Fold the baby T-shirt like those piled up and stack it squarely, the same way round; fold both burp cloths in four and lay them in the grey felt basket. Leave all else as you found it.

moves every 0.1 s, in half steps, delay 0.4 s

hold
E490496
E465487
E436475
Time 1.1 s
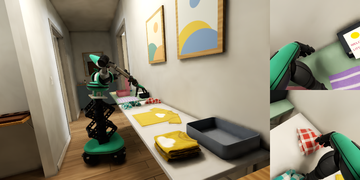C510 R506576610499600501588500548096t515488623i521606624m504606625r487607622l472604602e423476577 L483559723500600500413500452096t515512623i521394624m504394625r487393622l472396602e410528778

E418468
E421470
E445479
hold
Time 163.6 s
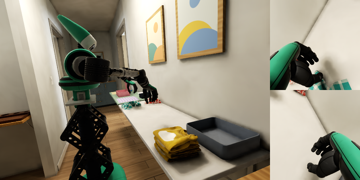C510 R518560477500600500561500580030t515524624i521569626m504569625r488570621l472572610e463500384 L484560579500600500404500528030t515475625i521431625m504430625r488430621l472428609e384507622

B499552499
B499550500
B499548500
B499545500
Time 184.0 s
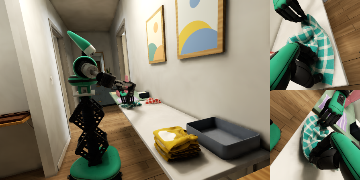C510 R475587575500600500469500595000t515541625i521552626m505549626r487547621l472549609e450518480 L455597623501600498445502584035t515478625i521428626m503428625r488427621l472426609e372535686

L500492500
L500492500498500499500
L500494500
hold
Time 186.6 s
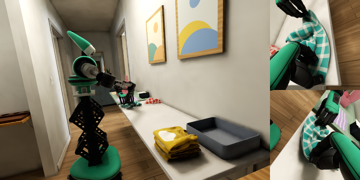C510 R475587575500600500469500595000t515541625i521552626m505549626r487547621l472549609e450518480 L452600624504600497437505577038t514480624i521427626m504427625r488426621l472424609e367534687

Lt501495500i500506500m500505500r500505500l500506500
Lt500495500
Li500506500m500505500r500505500l500506500
Lt500496500i500506500m500505500r500505500l500505500
Lt500496500i500506500m500505500r500505500l500505500
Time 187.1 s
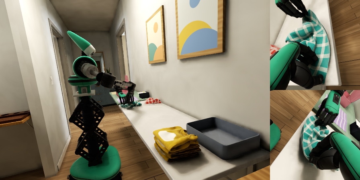C510 R475587575500600500469500595000t515541625i521552626m505549626r487547621l472549609e450518480 L452600624504600497437505577038t515480624i521427626m504427625r488426621l472424609e367534687

Li500507500m500505500r500505500l500505500
Lt501496500i500507499m500505500r500505500l500505500
Lt501496500i500507499m500505500r500505500l500505500
Lt501496500i500506500m500505500r500505500l500505500
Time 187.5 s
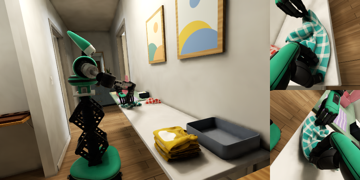C510 R475587575500600500469500595000t515541625i521552626m505549626r487547621l472549609e450518480 L452601624504600497437505577027t514476624i521434626m504433625r488432622l472431609e367534687

Lt501496500i500504500m500505500r500505500l500505500
L497506501t500496500i500505500m500505500r500505500l500505500
Lt500496500i500506499m500505500r500505500l501505500
Lt500496500m500505500r500505500l501505500
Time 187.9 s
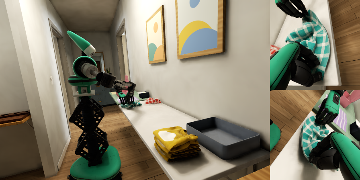C510 R475587575500600500469500595000t515541625i521552626m505549626r487547621l472549609e450518480 L452601624504600497437505577016t514472624i521443625m504440625r488439622l472438609e367534687

L500508500t501495500i500505499m500505500r500505500l500505500
Lt501495500m500506499r500505500l500505500
Lt501496500r500505500l500504500
L498506499t500495500
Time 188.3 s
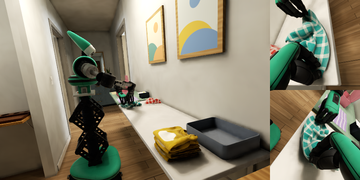C510 R475587575500600500469500595000t515541625i521552626m505549626r487547621l472549609e450518480 L452601624504600497437505577006t514468624i521449625m504446625r488445622l472444609e367534687

Lt500495500m500502500
Lt501494500
Lt501493500
Lt501492499
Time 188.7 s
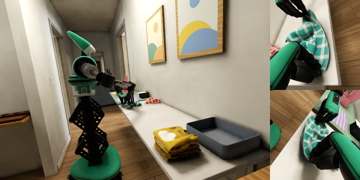C510 R475587575500600500469500595000t515541625i521552626m505549626r487547621l472549609e450518480 L452601624504600497437505577000t515463624i521452625m504452625r487451622l472450609e367534687

Lt501491499
Lt502483493i499509496m501506497
Lt504469485i497517492m501509495
L500506500t506458477i496523488m501512493
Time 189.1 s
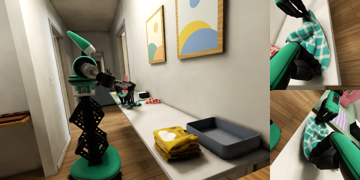C510 R475587575500600500469500595000t515541625i521552626m505549626r487547621l472549609e450518480 L452600624504600497437505577000t514461625i521452625m504452626r487453622l472451609e367534687

Lt506461479
L499506502
hold
L498506499
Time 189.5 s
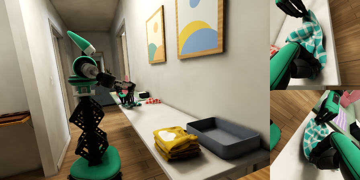C510 R475587575500600500469500595000t515541625i521552626m505549626r487547621l472549609e450518480 L452601624504600496437505577000t514455624i523451625m504454625r487453622l472451609e367534687

L498508499
hold
hold
hold
hold
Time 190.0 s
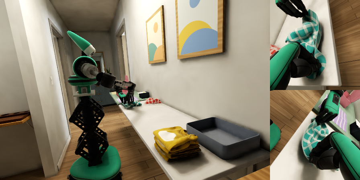C510 R475587575500600500469500595000t515541625i521552626m505549626r487547621l472549609e450518480 L452601624504600496437506577000t514451624i523450625m505454625r487453622l472451609e367535687

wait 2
L497498501
L499488502
L501480503
L501476503
L503474503
L503476503
L503478503t501506501i498499500m499496500r500496500l500496500
L503476503
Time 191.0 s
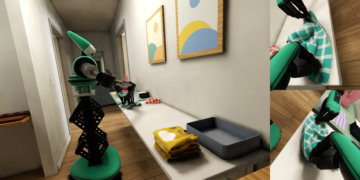C510 R475587575500600500469500595000t515541625i521552626m505549626r487547621l472549609e450518480 L452599624504600496437505577000t514451624i523450626m505454625r487453622l472451609e367534688

L503476503
L501478503t502492496i499509496m500500499
L502482501t503486494i499512496m500502499
L502486501t502489495i499510496m499501499
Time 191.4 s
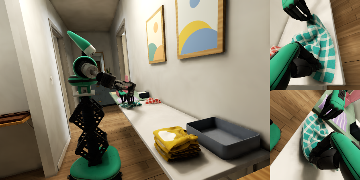C510 R475587575500600500469500595000t515541625i521552626m505549626r487547621l472549609e450518480 L453594625504600496437505577000t515452624i523449626m505453625r487453622l472450609e367532689

Lt501497498i499506498m499499501
Lt501505501i499501500m499497502
Lt501505500i500499500
Lt501503500
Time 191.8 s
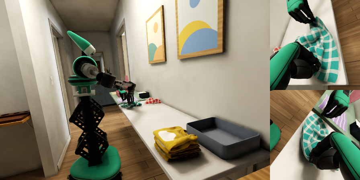C510 R475587575500600500469500595000t515541625i521552626m505549626r487547621l472549609e450518480 L453589625504600496437505577000t515452623i522447626m504452624r487449622l472447609e367530690

Lt501500500i501500500
Lt501497499i500499500
Li501498501
L497500501500494500500t501504500i501493502m500496500r500495500l499495501
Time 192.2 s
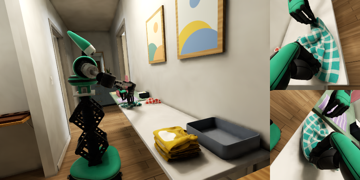C510 R475587575500600500469500595000t515541625i521552626m505549626r487547621l472549609e450518480 L454588625504600496437505577000t514456623i522449626m503451625r487449622l472447609e367530690

L496498501500488500500t501515501i501484502m499486501r500486501l499489501
L494498500500482500500t501522501i501481502m500483500r500482500l500481500
L494500500500476500500i500483500m501487499r500488499
L492502499499472502500i499490498m501491499r500491499
L492502499499472502500i499494497l501496499
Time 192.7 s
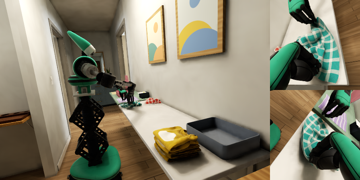C510 R475587575500600500469500595000t515541625i521552626m505549626r487547621l472549609e450518480 L453588626504600496435505576000t513457623i523449626m503448626r487448622l472446609e367530690

L492502499500472500500t501501500i499497498
L492504499502474501500l500499500
L492504499502474501500m501500500
L494504500500472500500t500499501
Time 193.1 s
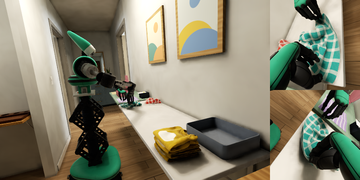C510 R475587575500600500469500595000t515541625i521552626m505549626r487547621l472549609e450518480 L452588626504600497423505564032t514478624i523431628m503431626r487431621l472428609e363530690

L494506500499472502500i499501500
L494506500501474503500
L492506498502474501500
L492506498500472500500
